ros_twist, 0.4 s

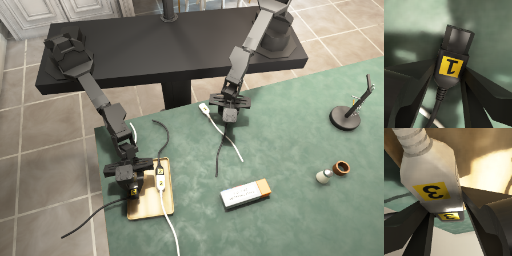R 689 -189 837, 57 1 -82, -6 100 -2, 26. L 428 175 819, 3 -1 -100, 25 97 0, 25. Camera 967 -32 1644, -52 6 -85, 13 99 -1

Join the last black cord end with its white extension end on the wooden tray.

right_twist: {linear: {x: 0.018, y: 0.041, z: 0.013}, angular: {x: -0.06, y: 0.01, z: 0.63}}
right_gripper: {position: 0.021}
left_twist: {linear: {x: 0.000, y: 0.000, z: 0.000}, angular: {x: 0.00, y: 0.00, z: 0.00}}
left_gripper: {position: 0.020}
